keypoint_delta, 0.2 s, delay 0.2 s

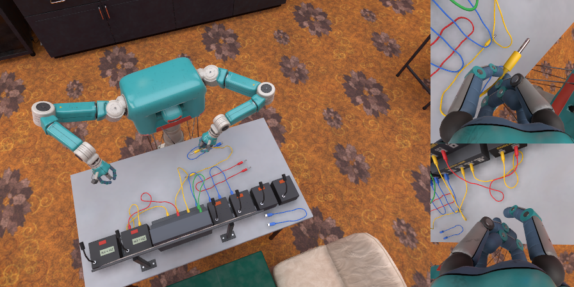R -488 1368 516, 32 91 -27, -70 42 58, 0, tips 0 18 96, 12 0 123, 0 -16 67, -12 0 123. L -58 1448 727, -50 82 -28, -72 -57 -39, 0, tips 0 -18 95, 7 0 121, 0 16 67, -7 0 121. Base. Camera 1659, 1 88 47, 100 -1 0

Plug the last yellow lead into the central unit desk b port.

R500500500t500506490i500500500m500500508r500500500 L524378519513481451505485457t500494489i490500494m500500508r510500494 B500500500
